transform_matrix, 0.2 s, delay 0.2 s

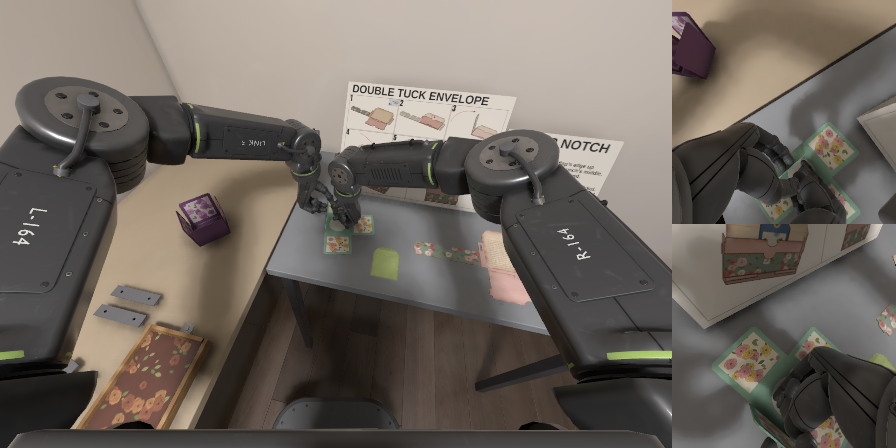R 586 2 8, 6 60 -80, 2 -80 -60, 0, tips 18 37 67, 15 38 102, 5 36 62, -8 33 56, -19 32 50. L 581 24 72, 2 -69 -73, -5 -73 68, 16, tips 12 -25 104, 20 -54 106, 6 -54 106, -8 -34 55, -18 -33 48. Base. Head 0 50. Camera 131 1 533, 64 0 -77, 0 -100 0
right matrix: 0.998 0.022 0.055 0.586 -0.016 -0.799 0.601 0.002 0.058 -0.601 -0.797 0.008; gripper: 0.000; thumb: 0.018 0.037 0.067; index: 0.015 0.038 0.102; middle: 0.005 0.036 0.062; ring: -0.008 0.033 0.056; little: -0.019 0.032 0.050
left matrix: 0.999 -0.046 0.020 0.581 -0.019 -0.728 -0.685 0.024 0.046 0.684 -0.728 0.072; gripper: 0.016; thumb: 0.012 -0.025 0.104; index: 0.020 -0.054 0.106; middle: 0.006 -0.054 0.106; ring: -0.008 -0.034 0.055; little: -0.018 -0.033 0.048
base: 0.000 0.000 0.000
head: 0.002 0.874

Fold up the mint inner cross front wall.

right matrix: 0.998 0.020 0.052 0.586 -0.015 -0.800 0.599 0.002 0.054 -0.599 -0.799 0.005; thumb: 0.018 0.037 0.068; index: 0.013 0.046 0.106; ring: -0.009 0.033 0.056; little: -0.018 0.033 0.051
left matrix: 0.998 -0.052 0.026 0.580 -0.021 -0.731 -0.682 0.008 0.054 0.681 -0.731 0.078; thumb: 0.013 -0.025 0.104; index: 0.020 -0.053 0.105; middle: 0.005 -0.054 0.105; little: -0.018 -0.033 0.049
base: 0.000 0.000 -0.001
